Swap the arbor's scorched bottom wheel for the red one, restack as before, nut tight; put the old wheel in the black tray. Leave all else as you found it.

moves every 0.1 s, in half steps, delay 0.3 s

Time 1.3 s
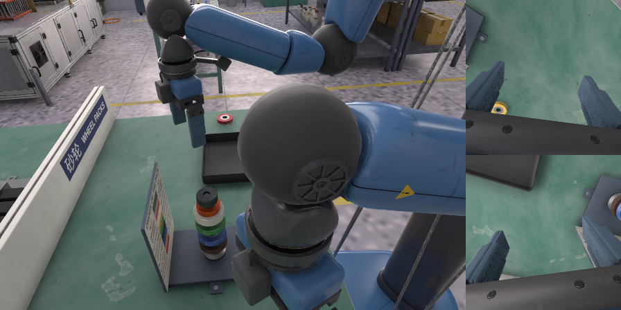C538 R474585381500600500550500413094e548549398 L510586288500600500550500413094e587544303

hold
R502500500502506500500 L502496500497498504500
R506500503504514503500 L506490503493496509500
R507498505504524503500 L509484505487494516500
R509498507505532505500 L513480506485490520500
R511498510505534505500 L515478506482488524500
R511500508505536505500 L513478506482490524500
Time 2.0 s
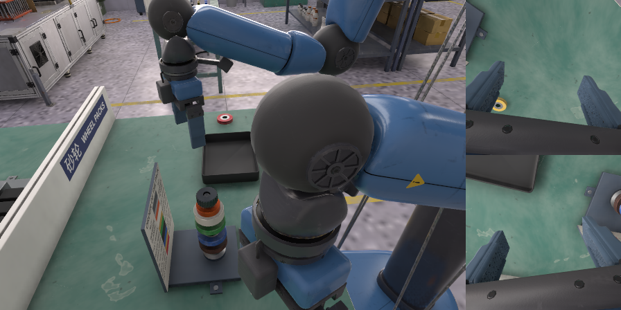C538 R474586382499600502540502408094e549550398 L511584289493600495552499415094e591546304

R511500508507536507500 L513476506484490524500
R509500507507534507500 L513476506484490526500
R509498507505534507500 L512478504485492522500
R511498508505536509500 L510482503489492519500
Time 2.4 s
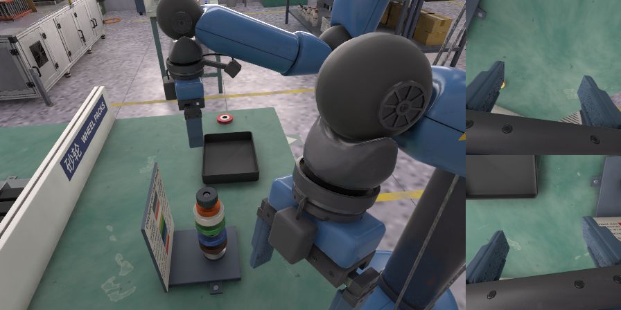C538 R477585384496600508514508401094e553551398 L514579290477595481559498420094e603550308

R511500508505536509500 L506488503494496511500
R509500507503534509500
R507500507503534509500 L500500500
R509500507505534509500 L500502500500500500500
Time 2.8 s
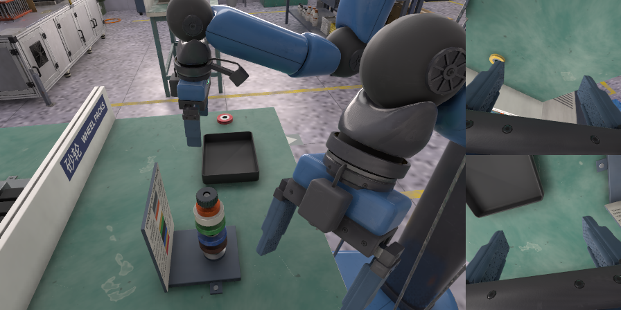C538 R479585385492599513486512402094e556551399 L516575291465589471564500423094e611552310

R509498507504534511500
R509498507502534510500
R511500508502534510500
R511500510502534512500
